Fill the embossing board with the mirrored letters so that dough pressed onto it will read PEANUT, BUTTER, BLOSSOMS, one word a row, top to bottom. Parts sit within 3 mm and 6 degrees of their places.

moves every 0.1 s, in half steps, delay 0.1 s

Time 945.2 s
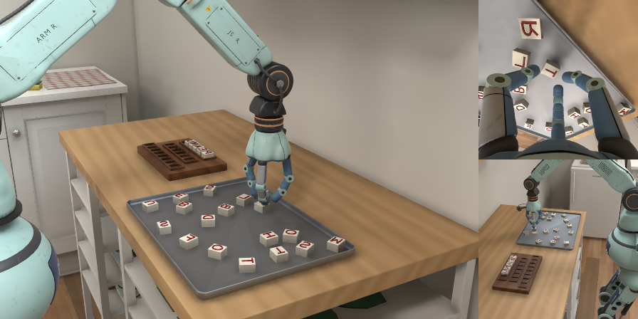C519 R516612513500600500564500424032t500459647i514508647m487508646e455493488

hold
R501508502
R501518502
R501522502
R500518500
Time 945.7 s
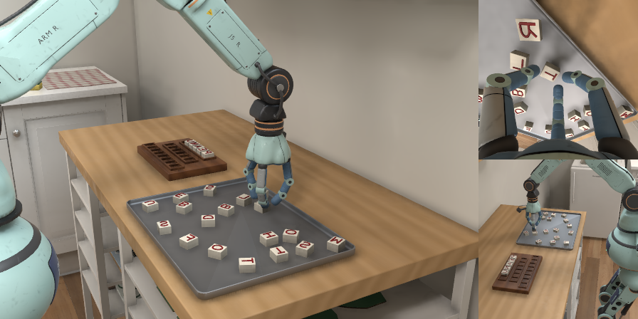C519 R516615514500600500564500424032t500459647i514508647m487508646e456495488

R500514500
R500510500
hold
hold
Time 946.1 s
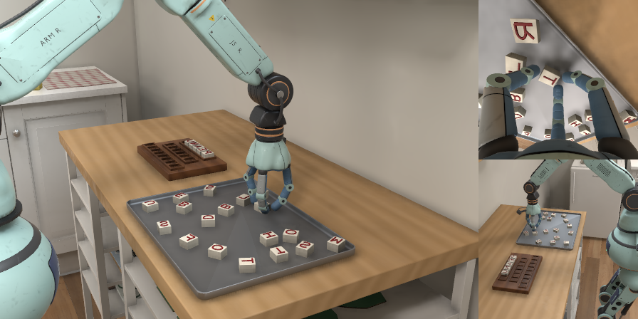C519 R516617514500600500564500424032t500459647i514508647m487508646e457496489

hold
Rt500506500i497498500m503498500
hold
Rt500506500
Ri497498500m503499500
Rt500504500i497498500m503498500
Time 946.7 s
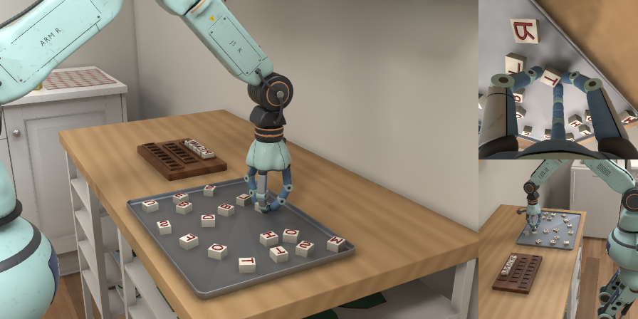C519 R516617514500600500564500424024t500465647i511506648m490507647e457496489

Rt500505499
Rt500507499i496497499
Rt500507498i495496497m503497499
Rt500507498m503496499
Ri496495497m503495498
